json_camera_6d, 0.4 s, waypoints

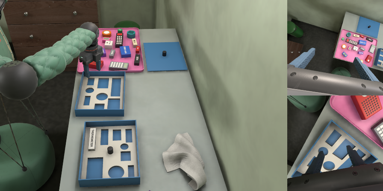R -241 -115 1496, -2 77 64, 60 -50 62, 64. L -337 -798 1689, 41 65 63, 14 64 -75, 110. Base. Camera 966, 2 -76 -65
{"right": {"position": [-0.241, -0.115, 1.496], "rotation": [-0.797, -0.397, 0.455, 0.604, -0.504, 0.618], "gripper": 0.064}, "left": {"position": [-0.337, -0.798, 1.689], "rotation": [0.900, -0.399, -0.174, 0.139, 0.643, -0.753], "gripper": 0.110}, "base": [0.000, 0.000, 0.000]}

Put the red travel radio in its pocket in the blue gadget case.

{"right": {"position": [-0.256, -0.202, 1.628], "rotation": [-0.960, -0.194, 0.201, 0.279, -0.613, 0.739], "gripper": 0.064}, "left": {"position": [-0.338, -0.798, 1.689], "rotation": [0.900, -0.399, -0.175, 0.139, 0.643, -0.753], "gripper": 0.110}, "base": [0.000, 0.000, 0.000]}
